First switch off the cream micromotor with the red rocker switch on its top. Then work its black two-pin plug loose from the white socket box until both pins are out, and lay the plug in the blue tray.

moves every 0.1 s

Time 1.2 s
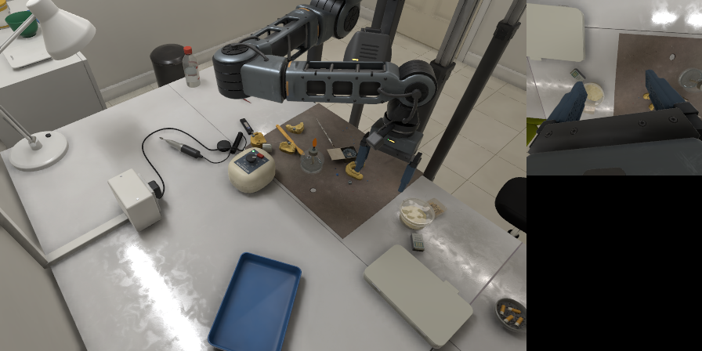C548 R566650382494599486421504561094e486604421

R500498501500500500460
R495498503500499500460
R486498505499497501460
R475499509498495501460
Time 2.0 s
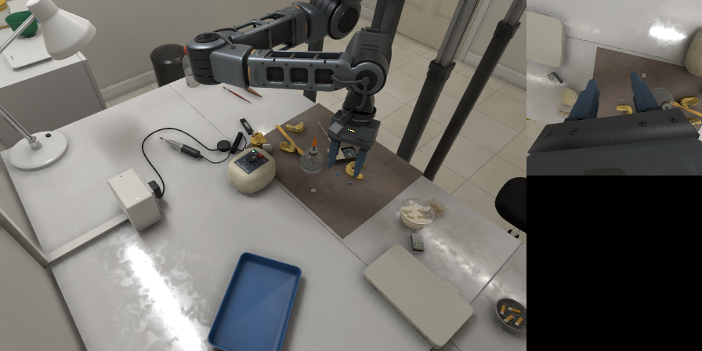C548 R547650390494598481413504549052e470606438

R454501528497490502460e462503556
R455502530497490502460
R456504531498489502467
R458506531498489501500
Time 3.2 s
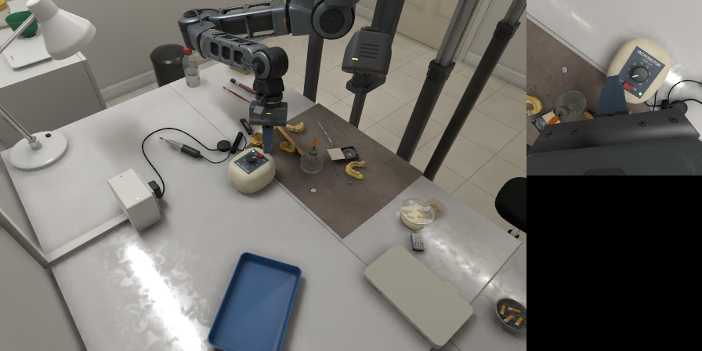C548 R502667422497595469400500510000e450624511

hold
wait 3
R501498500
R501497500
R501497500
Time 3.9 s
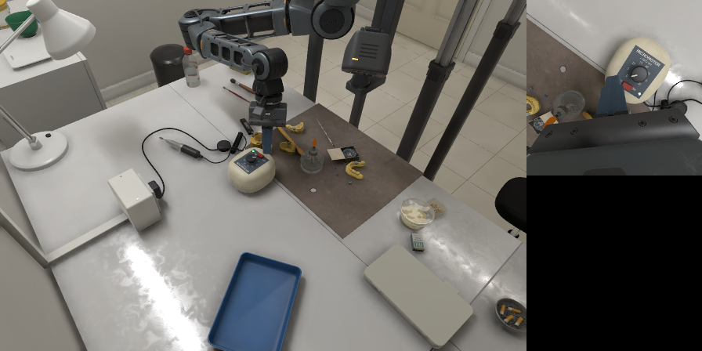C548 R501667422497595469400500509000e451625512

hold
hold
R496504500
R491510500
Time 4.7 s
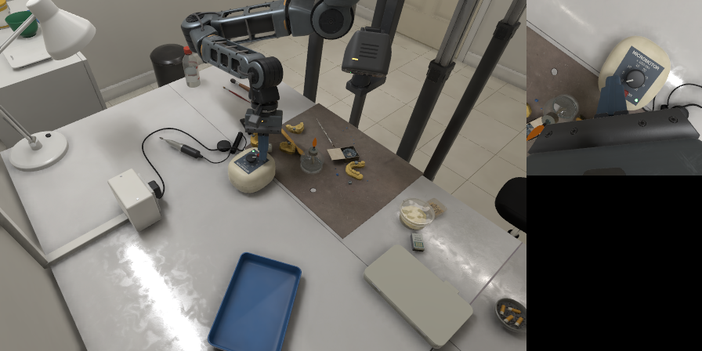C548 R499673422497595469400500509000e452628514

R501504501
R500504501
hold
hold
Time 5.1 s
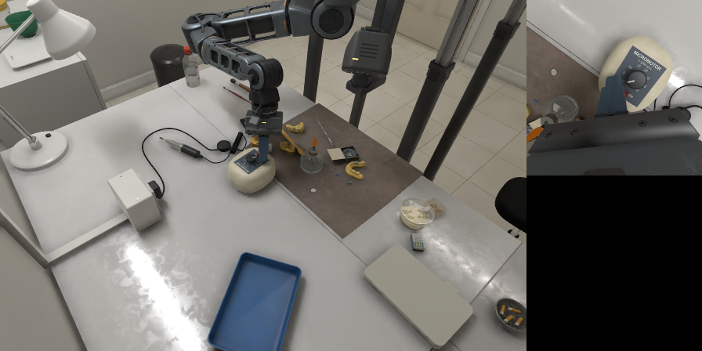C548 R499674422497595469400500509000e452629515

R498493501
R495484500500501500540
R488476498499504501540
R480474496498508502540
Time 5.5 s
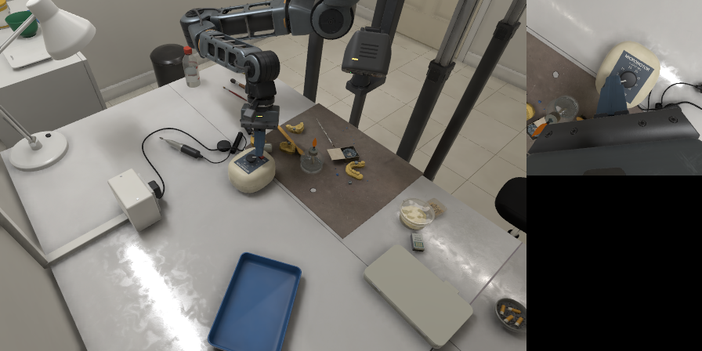C548 R495667421495595468401499514003e451626515

R468481493497513502540
R458490490496516502540
R453496489495517502540
R453500490495517503534
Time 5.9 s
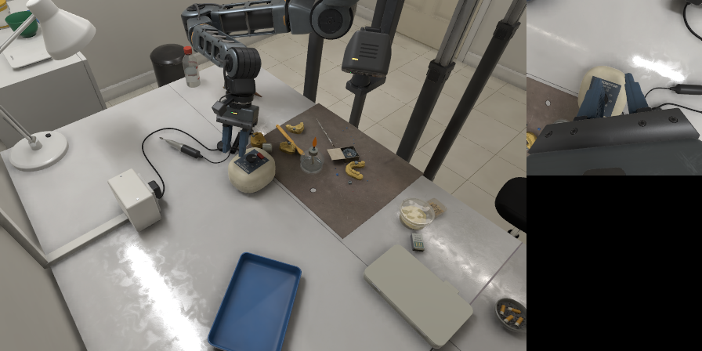C548 R476664417485592465407499536039e452624519

R453503490496517503500
R453503490496517503500
R452503490495517503500
R453503490495517503500
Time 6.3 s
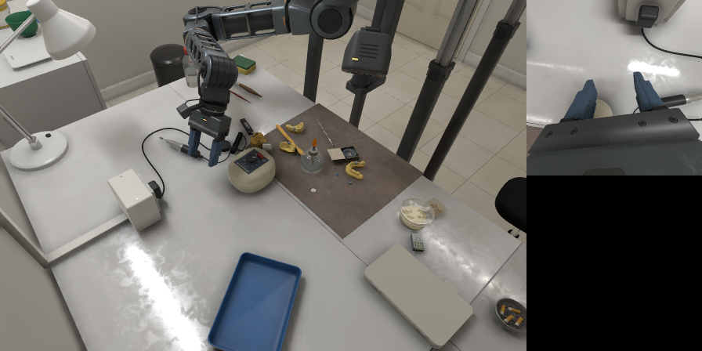C548 R456666413473589465419499559060e452627520

R454504490496517503500
R456506490496516503500
R464508490496514503500
R473510492497511502500
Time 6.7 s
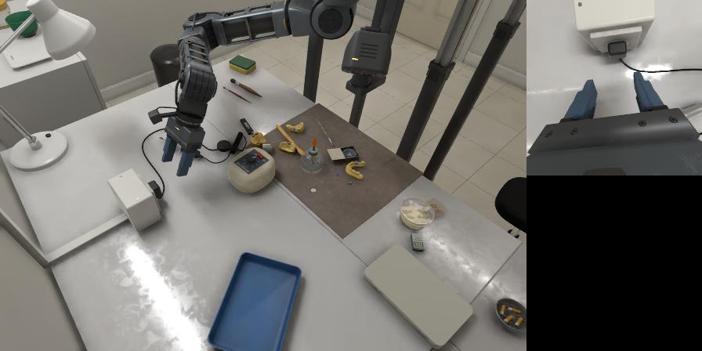C548 R438669409462587467434500575060e452630517

R484510494498506502500
R492508495
R497503497499501501500
hold
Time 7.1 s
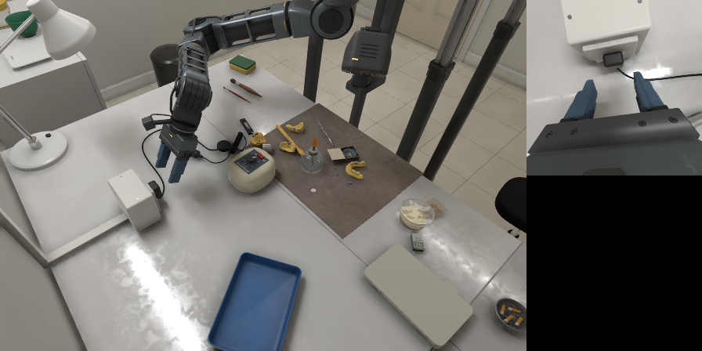C548 R434673407460586467437500578060e453632515

R501498501500500500500
hold
R500499500
R498503498
R495508496
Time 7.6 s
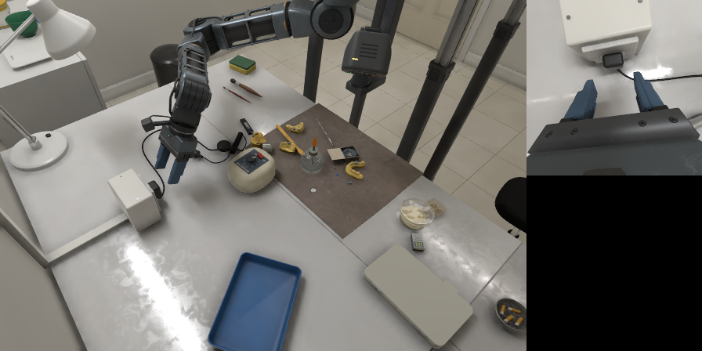C548 R433674406460586467437500578060e453633515

R491513494
R489516493
R490516493
R493514494500500500460
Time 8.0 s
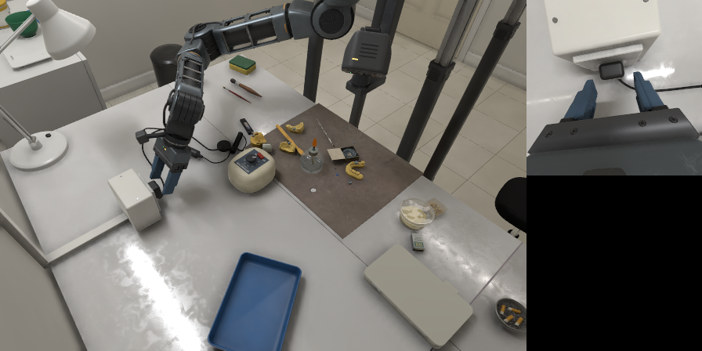C548 R429680404460586468437500578060e453636513

R495509496500500500460
R497505497500500500460
R499502499
R500500500500500500460
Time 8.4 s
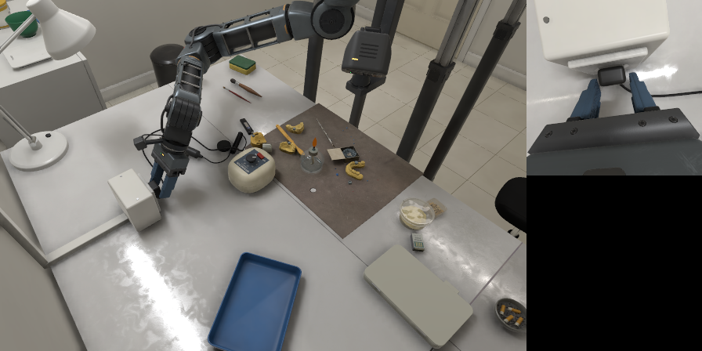C548 R427684402460586468437500578047e454637511

R500498501500500501460
R501498500500500501462
hold
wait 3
R502497501500498500500
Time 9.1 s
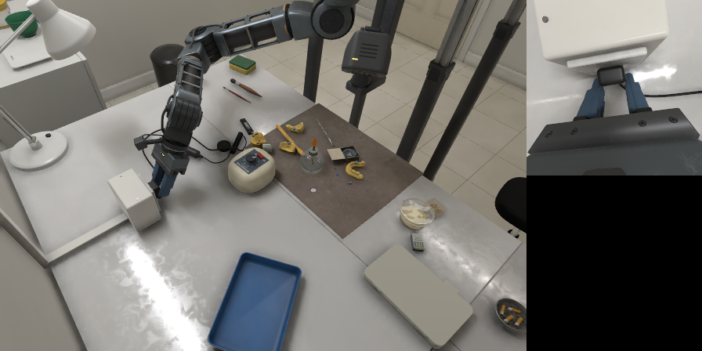C548 R427684403460586468437500578035e454638511

R503497503500497499500
R505497503500501499500
R507497504500505500500
R509497505501501500500
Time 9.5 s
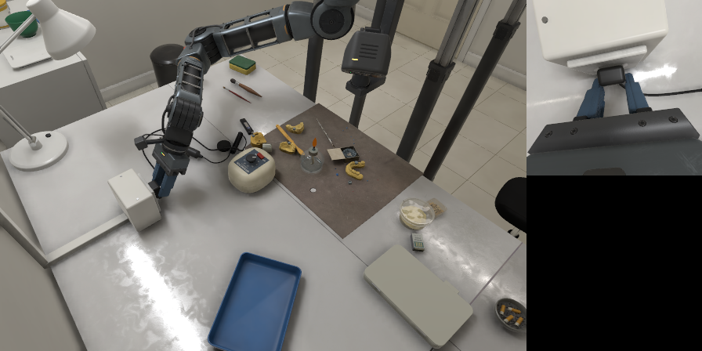C548 R428684402459586468439500579035e454638511

R510497508501496499500
R511497509500498499500
R512497508500502499500
R510497507
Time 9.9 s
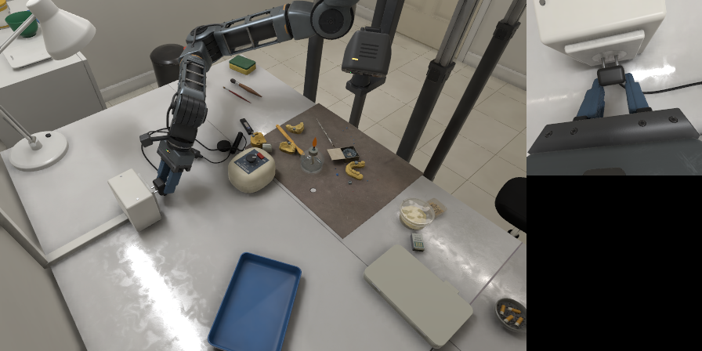C548 R431684405461586468438501578035e454638514

R509498507500500500500
R510498508500499501500
R511497508
R507497505
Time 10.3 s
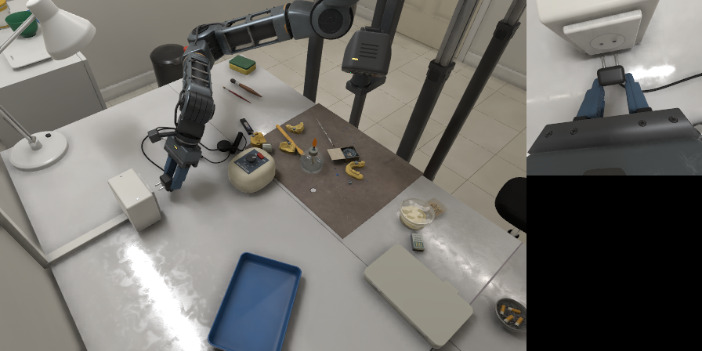C548 R435683408460586468437500578035e455639517

hold
hold
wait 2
R500488503
R499478506
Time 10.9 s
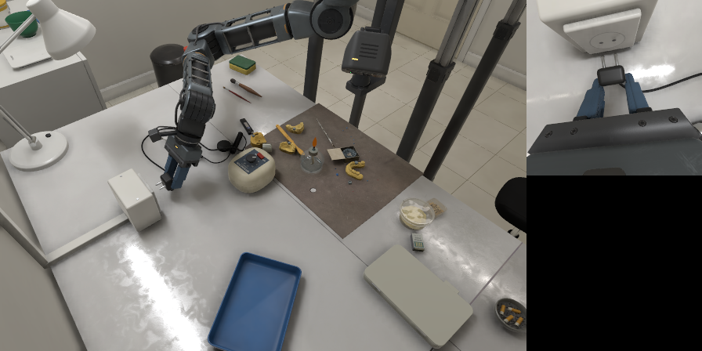C548 R435682409460586468437500578035e455638517

R499468509
R498460511
R497452512
R497447514
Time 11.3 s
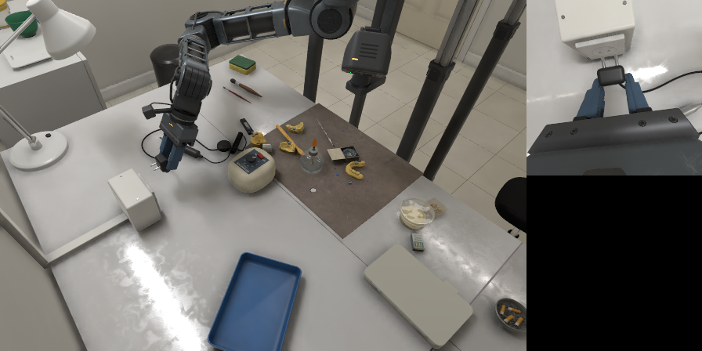C548 R434666413460586467437500578035e453629521

R497445515
R497445514
R496444514
R496444515501500499500e499464508
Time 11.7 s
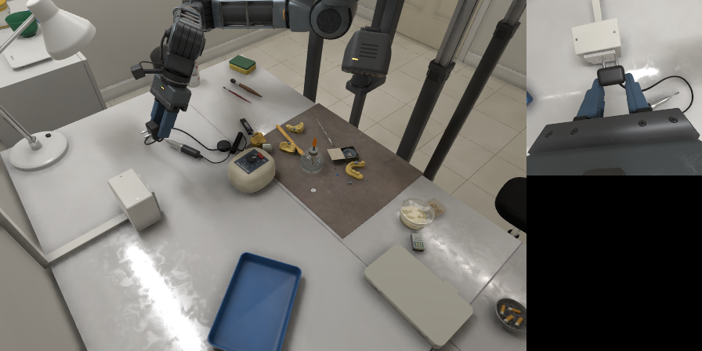C548 R432642419460586467437500578035e452616525

R496445515
R497445514
R498444513
R499444510
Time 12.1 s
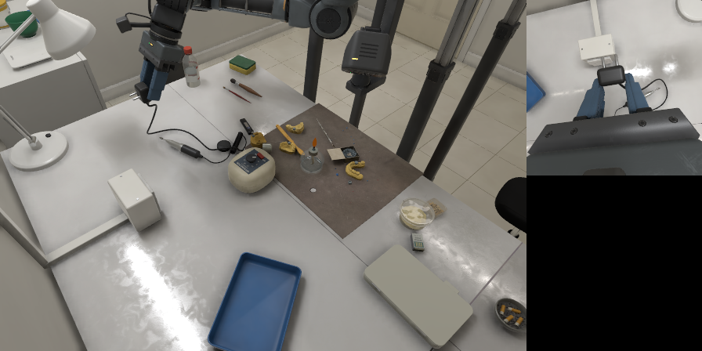C548 R431619426461586468437500578035e452601528

R506447501e502464493
R514452488
R524466473500499500500
R530482461500497500500
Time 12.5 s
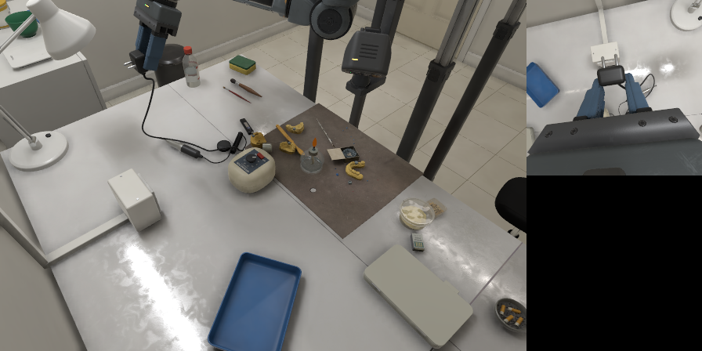C548 R436600421462587468436501577035e452587521

R533494455500495500500e497485457
R534499454500495500500
R533502455500495501500
R533505455500495501500
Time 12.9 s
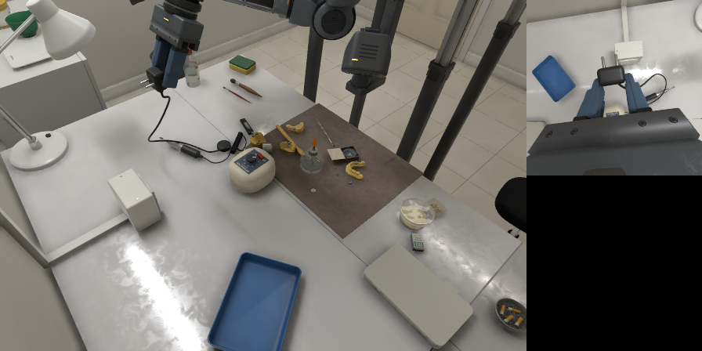C548 R449599403464587466432500573035e451582502

R533509456499496500500
R532513456499496500500e504500457
R530520459500495499500e505503460
R529526462501495499500
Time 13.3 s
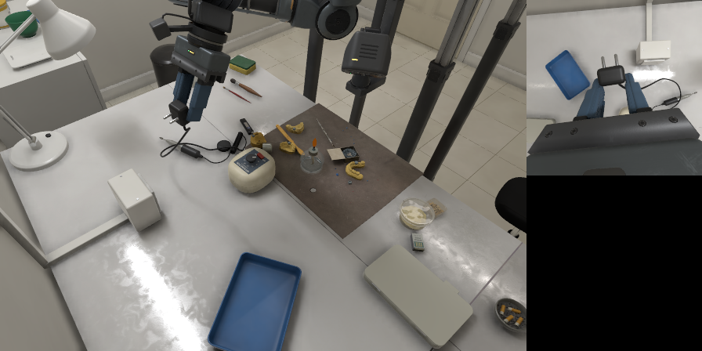C548 R463606382467587464426500568035e453583483

R527533465502495499500
R525536467501495499500
R524539469501495498500
R523540471501495498500
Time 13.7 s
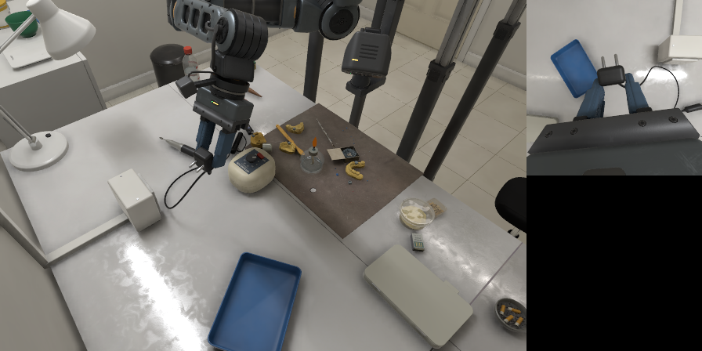C548 R474622367471589464422500562035e455591468

R522540471501495499500e508520472
R522540471502495499500e510520471
R523540472503496498500e513521468
R523541472504496497500e515523468
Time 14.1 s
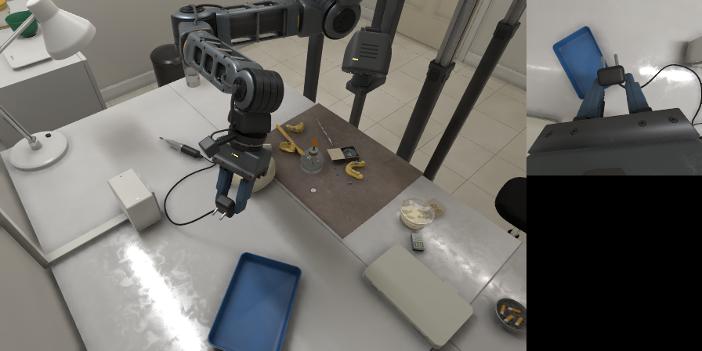C548 R484641354476591465418500557035e459600454

R522542473505495497500e517523468
R521543475505495496500e518522470
R519544478505495497500
R517546480505495497500
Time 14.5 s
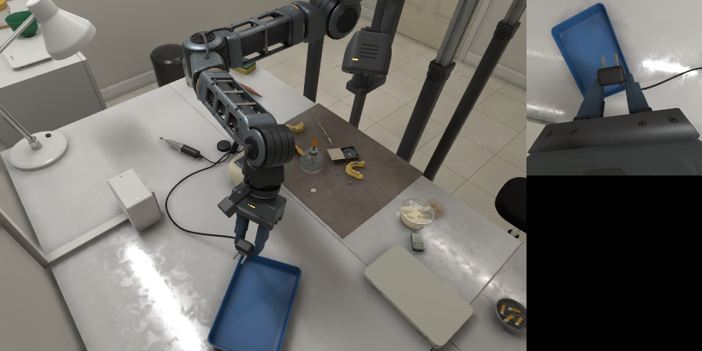C548 R492660342483594471414500551035e467610442

R515545484505496497500
R513542488505496497500
R509535493505495497500
R506527496505495497500e511512490
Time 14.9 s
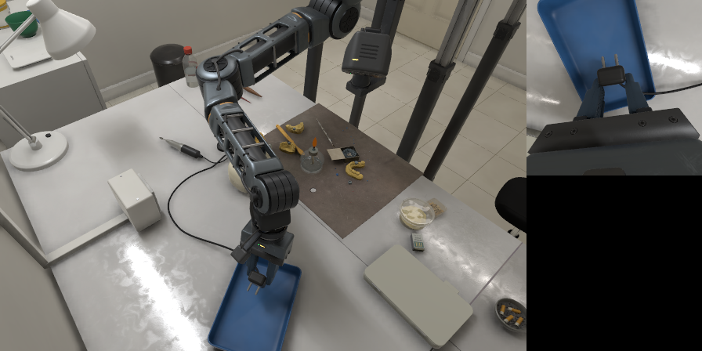C548 R498679336489597479410500544035e474620434

R504518498
R503509499
R501503500
hold
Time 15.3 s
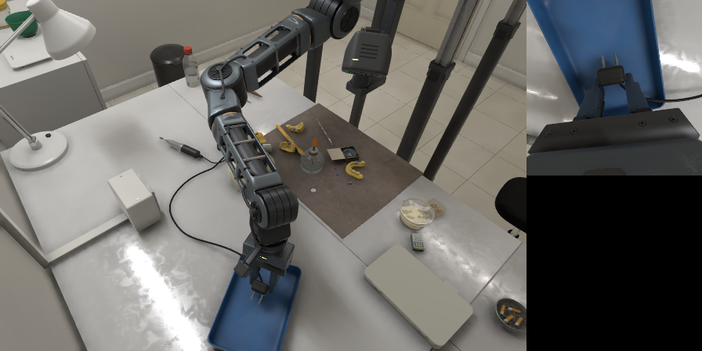C548 R499685335491598481409500542035e476622432

hold
hold
R500499501500500500525
hold
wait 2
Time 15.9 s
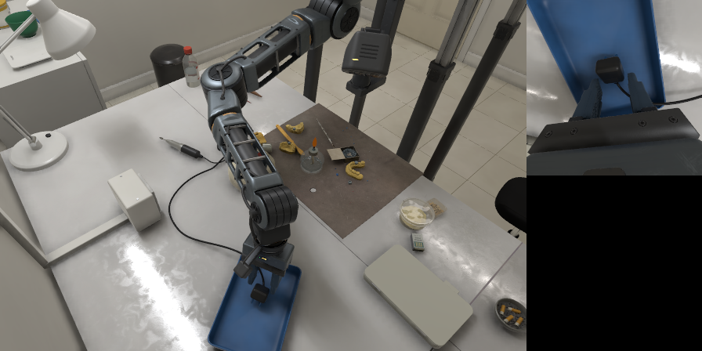C548 R499685335491598481409500542048e476623432

hold
hold
hold
hold
R501493502
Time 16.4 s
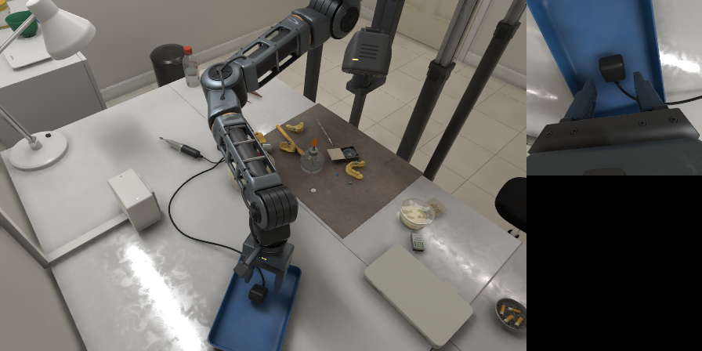C548 R499685335491598481409500542060e476623432

R502484503
R502473505498500501534
R503464507494500503500
R504458509491500504500e485480514
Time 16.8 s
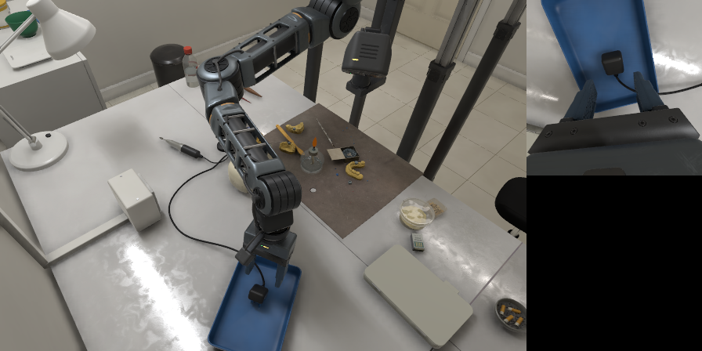C548 R500676337489597477409500542060e473618434

R505457511490500504500e485479515
R505460511491500504500e487480514
R504468510493500503500
R503478507496500502500
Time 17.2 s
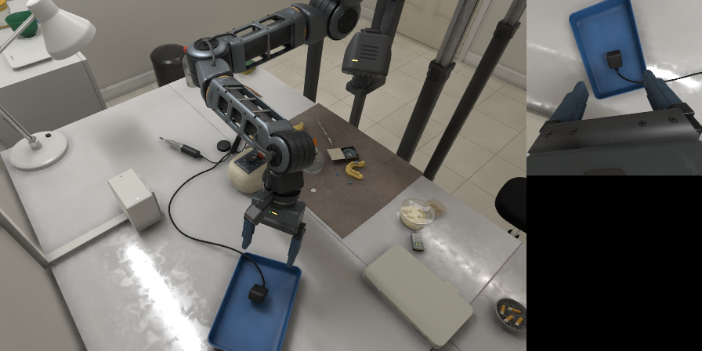C548 R502660341484592464409500542093e468610441

R502489504498500501500
hold
hold
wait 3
R500498501
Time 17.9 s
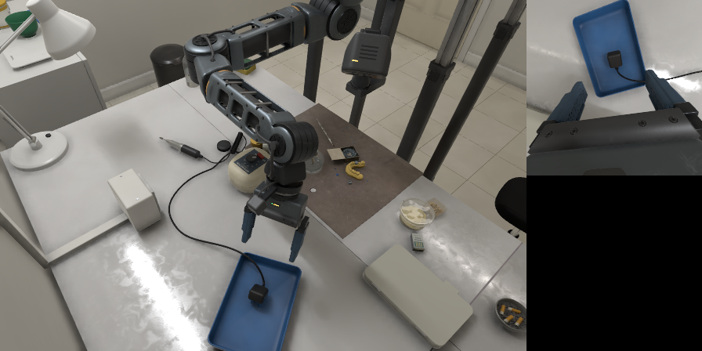C548 R502657342483591463409500542094e467609441

hold
R500498502
hold
hold
hold
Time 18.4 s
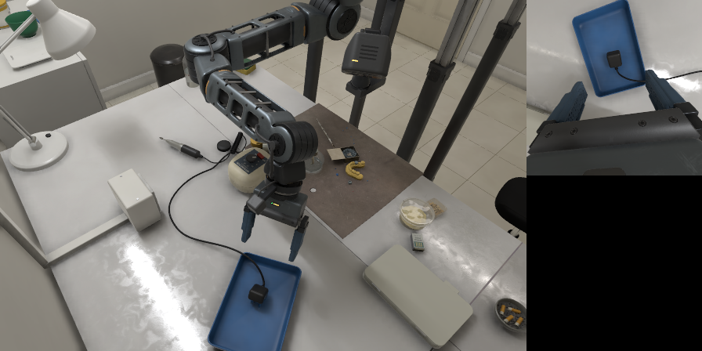C548 R502657342483591463409500542094e467609442

hold
hold
hold
hold
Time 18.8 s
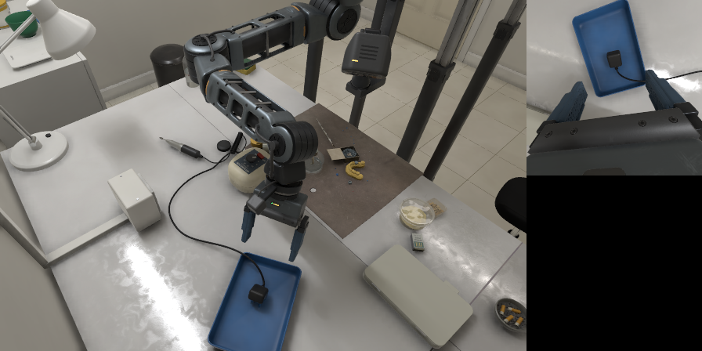C548 R502657342483591463409500542094e467609442

hold
hold
hold
hold
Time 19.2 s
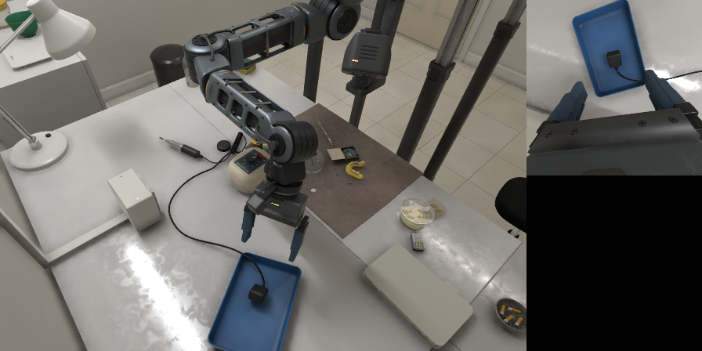C548 R502657342483591463409500542094e467609442

done
